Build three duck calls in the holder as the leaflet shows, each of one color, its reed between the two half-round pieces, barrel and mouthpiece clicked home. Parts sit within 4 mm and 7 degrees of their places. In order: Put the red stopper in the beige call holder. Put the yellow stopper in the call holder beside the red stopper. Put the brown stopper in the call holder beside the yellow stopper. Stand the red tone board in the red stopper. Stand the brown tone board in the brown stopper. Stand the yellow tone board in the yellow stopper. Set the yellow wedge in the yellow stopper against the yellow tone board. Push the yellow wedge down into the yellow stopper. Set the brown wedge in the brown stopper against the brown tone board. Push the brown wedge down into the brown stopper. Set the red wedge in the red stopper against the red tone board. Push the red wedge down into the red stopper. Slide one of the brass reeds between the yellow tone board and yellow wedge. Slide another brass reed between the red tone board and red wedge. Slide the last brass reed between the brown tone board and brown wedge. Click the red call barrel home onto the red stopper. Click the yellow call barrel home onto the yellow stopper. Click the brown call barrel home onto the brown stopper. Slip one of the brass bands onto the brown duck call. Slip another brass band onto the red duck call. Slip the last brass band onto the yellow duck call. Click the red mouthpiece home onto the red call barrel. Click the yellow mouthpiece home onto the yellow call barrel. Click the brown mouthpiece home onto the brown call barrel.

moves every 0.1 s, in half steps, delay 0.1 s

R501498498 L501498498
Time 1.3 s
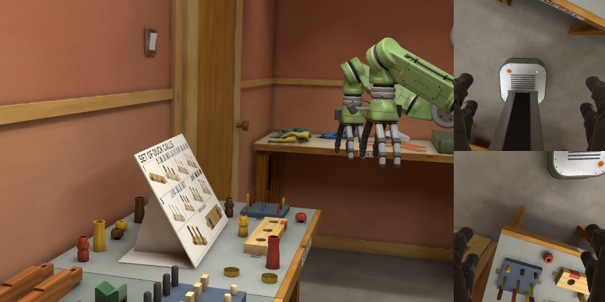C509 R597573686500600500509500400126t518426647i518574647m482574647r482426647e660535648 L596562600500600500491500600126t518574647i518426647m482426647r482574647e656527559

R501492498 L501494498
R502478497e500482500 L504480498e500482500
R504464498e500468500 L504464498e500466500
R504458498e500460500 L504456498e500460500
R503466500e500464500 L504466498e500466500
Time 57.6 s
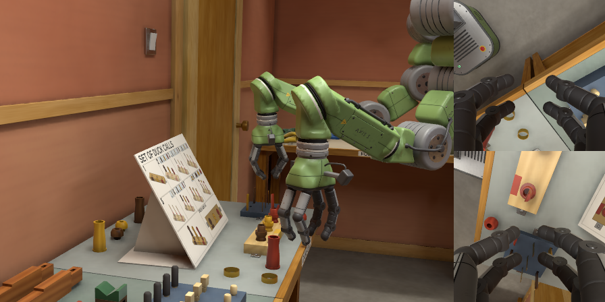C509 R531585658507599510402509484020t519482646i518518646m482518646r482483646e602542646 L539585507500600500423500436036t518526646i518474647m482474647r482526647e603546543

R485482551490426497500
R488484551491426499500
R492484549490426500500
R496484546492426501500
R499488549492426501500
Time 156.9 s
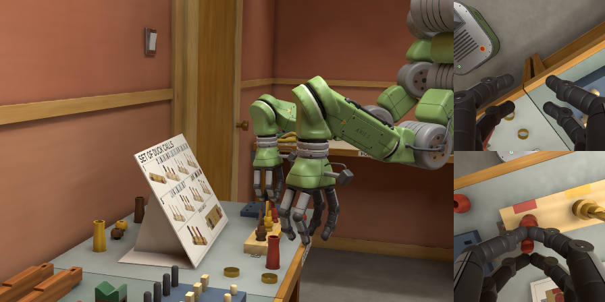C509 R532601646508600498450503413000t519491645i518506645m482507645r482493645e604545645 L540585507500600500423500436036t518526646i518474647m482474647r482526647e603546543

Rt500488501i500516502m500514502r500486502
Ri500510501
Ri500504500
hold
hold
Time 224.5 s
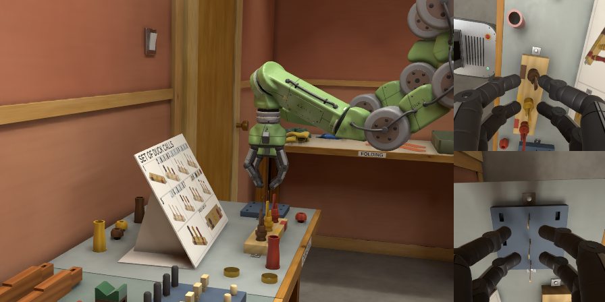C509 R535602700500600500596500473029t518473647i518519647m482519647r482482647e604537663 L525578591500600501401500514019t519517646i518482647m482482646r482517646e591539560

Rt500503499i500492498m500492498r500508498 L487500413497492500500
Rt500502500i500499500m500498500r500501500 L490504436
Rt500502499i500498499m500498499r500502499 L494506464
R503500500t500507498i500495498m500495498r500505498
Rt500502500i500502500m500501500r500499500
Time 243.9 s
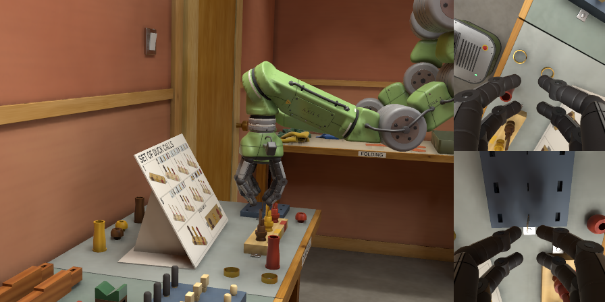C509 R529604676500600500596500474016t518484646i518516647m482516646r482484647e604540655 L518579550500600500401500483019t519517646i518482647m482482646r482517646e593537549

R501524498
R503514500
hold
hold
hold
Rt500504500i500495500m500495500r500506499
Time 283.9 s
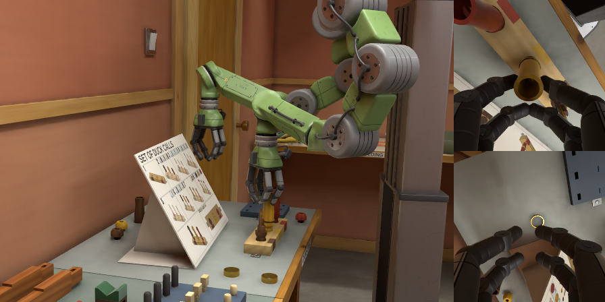C509 R486579690500600500586500449014t518485647i518515647m482515647r482485647e556535665 L526597620499600500557501418020t518517646i518481646m482495642r482506642e568543556

L502502497i501512496
L502506497i501512497
L502508497t500492497i501513496m500501500r500499500
Lt500490496i501515494m500503498r500497498
Lt500488495i501518493m500506497r500494497
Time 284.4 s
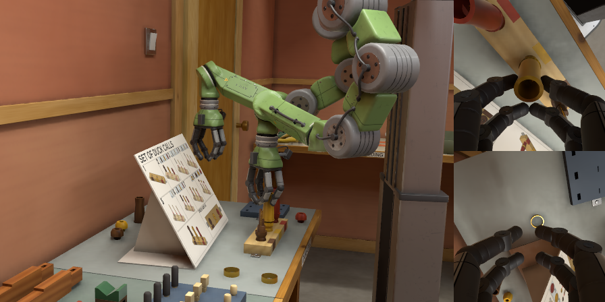C509 R486579690500600500586500449014t518485647i518515647m482515647r482485647e556535665 L526597620498600501557502418021t518518646i518481647m482493643r482508643e568543555

Lt500487495i501520492m500507496r500493496
Lt500486494i501522491m500509496r500491496
Lt500489496i501518494m500507497r500493497
L501502498t500496499i500506498m500502499r500498499
L501500498t500501500i500499500m500499500r500501500
L503500500t500501500i500499500m500498500r500502500
L503502500t500502500i500498500m500498500r500502500
L503512502494500508500t500502500i500498500m500497500r500503500
L505524504488500516500t500506500i500494500m500491502r500509502
L506530505485500521500t500512500i500490500m500482503r500517503
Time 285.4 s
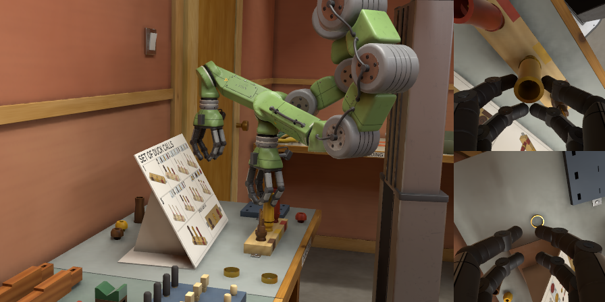C509 R486579690500600500586500449014t518485647i518515647m482515647r482485647e556535665 L526598620496600499557501418026t518521646i518479646m482492642r482509642e568544555

L506532505483500523500t501511500i500493500m500483503r500517503
L505530504488500516500t501505500m500487502r500513502
L503524500494500508500m500493501
Lt500498500m500496501r500504501
L501504498
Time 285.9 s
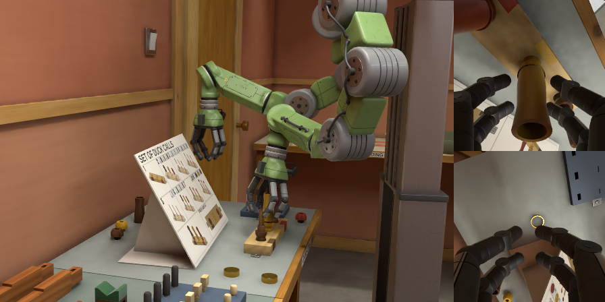C509 R486579690500600500586500449014t518485647i518515647m482515647r482485647e556535665 L526606621482597487557500418045t519531646i518470647m482473646r482527646e566546557

L503500500500500500500
Lm500499500
hold
Lt500498500i500503500m500503500r500498500
Lt500492500i500508500m500509500r500492500
Lt500488500i500512500m500512500r500489500
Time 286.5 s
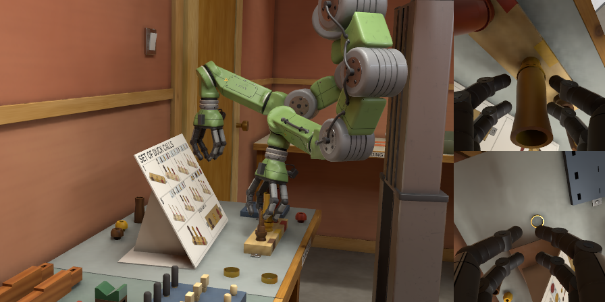C509 R486579690500600500586500449014t518485647i518515647m482515647r482485647e556535665 L526606621481597487557500418043t518530646i518471647m482471646r482529646e566546557

Lt500488500i500512500m500512500r500489500
Lt500498499i500504499m500504499r500497499
L501500498t500486493i500521490m500519491r500481491
Lt500473486i500538478m500533480r500467480
Lt500467482i500544471m500537474r500462475
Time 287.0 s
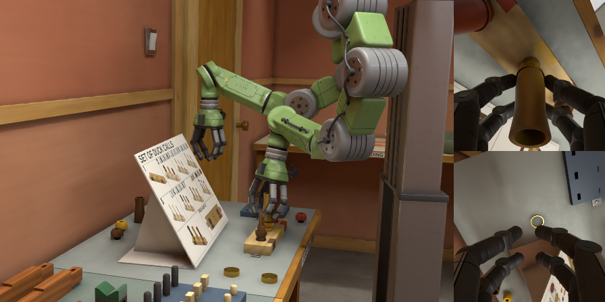C509 R486579690500600500586500449014t518485647i518515647m482515647r482485647e556535665 L526606621481597487557500418027t519522646i518479647m482486645r482516644e566546557

Lt500468483i500543472m500526482r500474483
L502506497t500465481i500545471m500528481r500472482
L502514497t500466482m500528482
L502520494501500498500
L503526492
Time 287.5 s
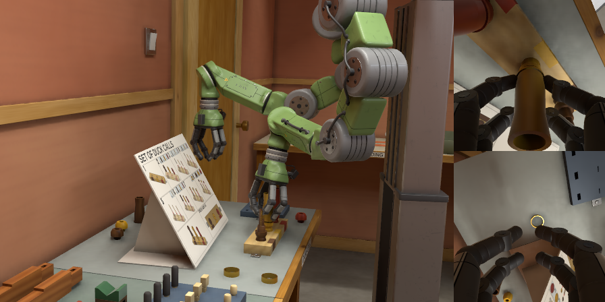C509 R486579690500600500586500449014t518485647i518515647m482515647r482485647e556535665 L526607621481597488557500418024t519520645i518480645m482496640r482505640e566546557

hold
L502516494
L501506496
L500496497
L500490500
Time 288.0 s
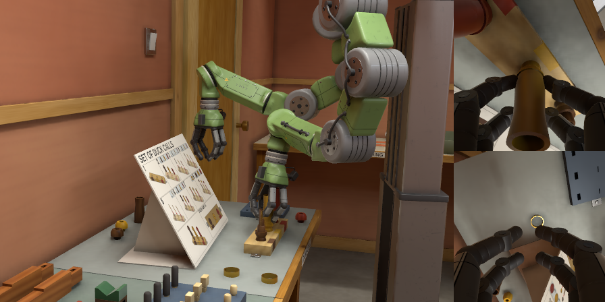C509 R486579690500600500586500449014t518485647i518515647m482515647r482485647e556535665 L527608621482598489557501418024t519520645i518481645m482496640r482505640e567547557

L500488500
hold
hold
hold
hold
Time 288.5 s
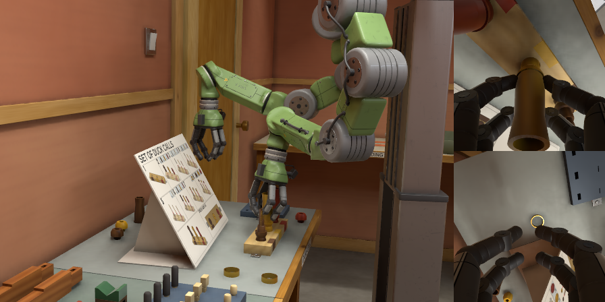C509 R485579690500600500586500449014t518485647i518515647m482515647r482485647e556535665 L526607621482598488557500418023t519520645i518481645m482496640r482505640e566546557

L506498499499488504500
L508500499499478509500
L506502499500484507500
L504506498
L503506500499498502500
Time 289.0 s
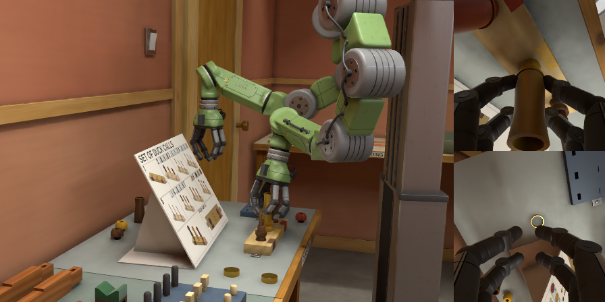C509 R486579690500600500586500449014t518485647i518515647m482515647r482485647e556535665 L527607621480597485565502424023t519520645i518481645m482496640r482505640e566546558

L501506498
L501504498500500500500
hold
hold
hold
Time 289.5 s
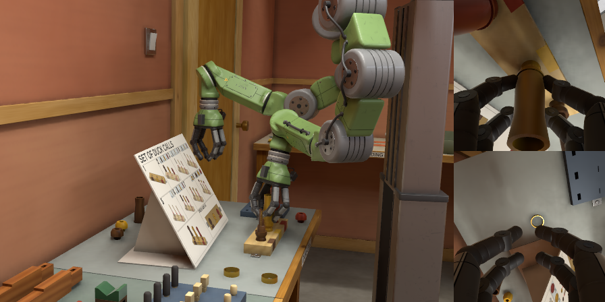C509 R486579690500600500586500449014t518485647i518515647m482515647r482485647e556535665 L527608621480597485565502424023t519520645i518481645m482496640r482505640e566547558

R501474498t500498500i500502500m500502500r500498500 Lt500474488i500536481m500522486r500478487
R498450499t500493500i500508500m500508500r500492500 Lt500491497i500514495m500508496r500492496
R490446500t500487500i500513500m500513500r500487500 Lt500501500i500500501m500500501r500500501
R479464502500500500500t500487500i500514500m500514500r500486500 Lt500501500i500499500m500499500r500501500
R463496510500500503500 Lt500501500i500499500m500499500r500501500
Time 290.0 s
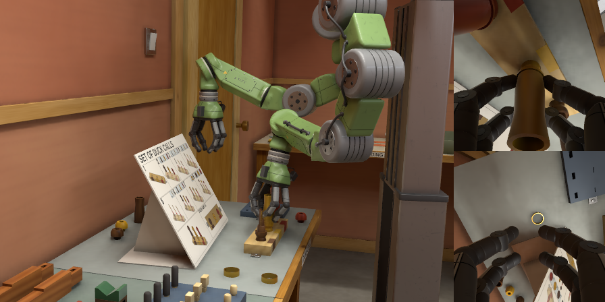C509 R485571690500600500586500449027t518478647i518521647m482521647r482479647e554531665 L527608621480597485565502424026t519522645i518480645m482495641r482506641e566547558

R450528521502502504500 Lt500502500i500499499m500499499r500501499
R442550539501510506500 L500500500t500506500i500495500m500492501r500508501
R437552556500520510500 Lt500512501i500489501m500481504r500518504
R432538562499528512500 L500498500t500509501i500490501m500479505r500520505
R433518555499532512500 L503494500t500504501i500494501m500483504r500516504
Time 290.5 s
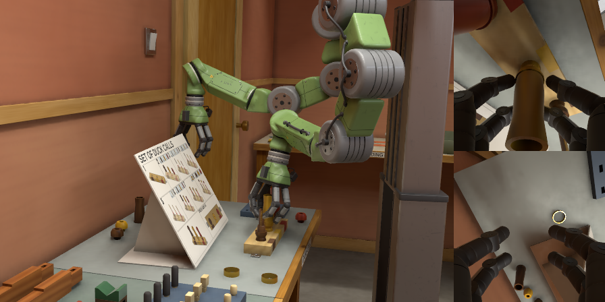C509 R471578698497600500583503444045t518469647i518531647m482531647r482469647e543534670 L527608621480597485565502424039t519528646i518474646m482486643r482514642e566547558

R432500525499532512500 L504478498t500499500m500490502r500509502
R435488487497534510500 L502460497r500505501
R437482447495538511500 L502438497
R439482421495542511500 L502420497e498468506
R444488404493544510500 L505412494m500499500e499462502
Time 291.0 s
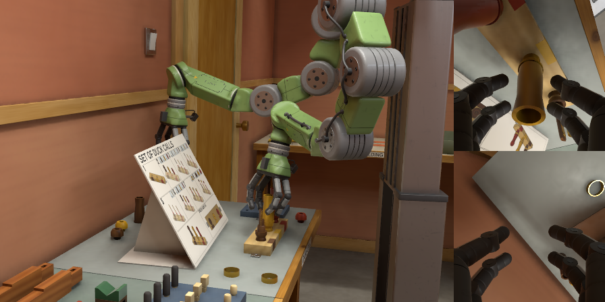C509 R453579701489599499562507421045t518469647i518531647m482531647r482469647e531532674 L527600621479597485565502424048t519532646i518468647m482469647r482531647e566545558

R447492399491544506500 L508416486e501460496
R453506399490538503500 L519422464501500498500
R454512400492532501500 L530424442502500497500
R460530402493522500500 L536436420
R464546407496510499500 L536452407501500498500
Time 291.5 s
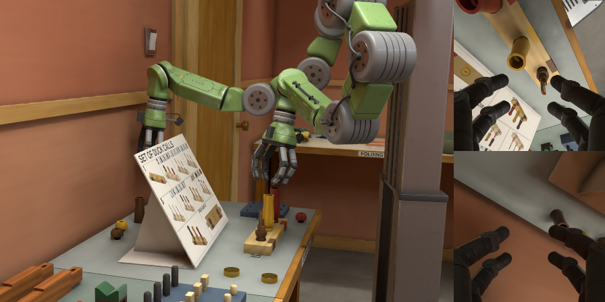C509 R438579675484599498530503405045t518469647i518531647m482531647r482469647e523531665 L531579614480597487565503424048t519532646i518468647m482468647r482531647e568535552

R473568426497504498500 L526474400
R481580449e487498488 L509496403501498496500e550506425
R492574474498500499500 L488526412501498496500
R499556492 L467548424501500496500
R502528501 L450564439501500498500
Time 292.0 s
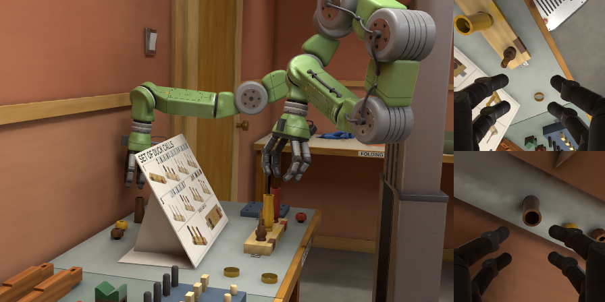C509 R432596658487599496525500403045t518469647i518531647m482531647r482469647e517530659 L534574590483598490565503424048t519532646i518468647m482468647r482531647e580533532

L438572450502500497500
L430572456504500495500
L423568459504500495500
L418562460504500495500
L412554458504500495500
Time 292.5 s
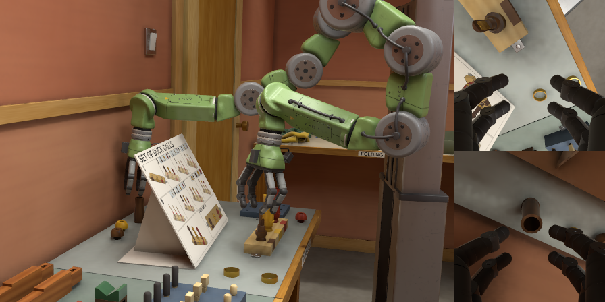C509 R432600658486599496525499403045t518469647i518531647m482531647r482469647e517530659 L518592577488599493565502424048t519532646i518468647m482468647r482531647e592541545

L411536452505500494500
L413514446505500494500
L420482439505500494500
L430456434503500492500
L440438434502500494500
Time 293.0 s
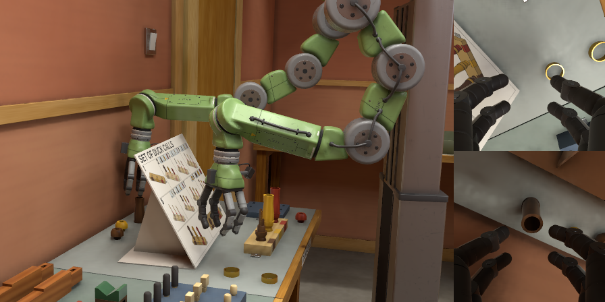C509 R431600658487599496525499403045t518469647i518531647m482531647r482469647e517531659 L495598564495600497565501424048t519532646i518468647m482468647r482531647e575546558

L450430436502500494500
L462434443
L472448450501500498500
L485478467501500498500
L493502480
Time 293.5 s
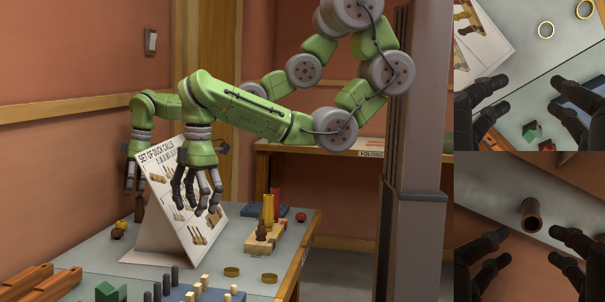C509 R431600658487599496525499403045t518469647i518531647m482531647r482469647e517531659 L483583548499600500565500424048t519532646i518468647m482468647r482531647e558540558

L499510492
hold
hold
hold
hold
hold
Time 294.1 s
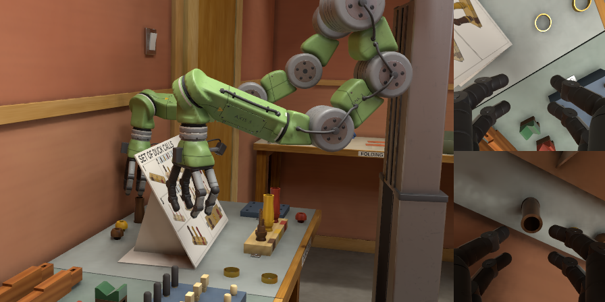C509 R432600658487599496525499403045t518469647i518531647m482531647r482469647e517531659 L482583545500600500565500424048t519532646i518468647m482468647r482531647e556540558

L503498502
hold
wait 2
R503510500t500503499i500497499m500496499r500504499
R504524498t500505499i500494499m500493499r500507499
R504536498t500502499i500498499m500497499r500503499
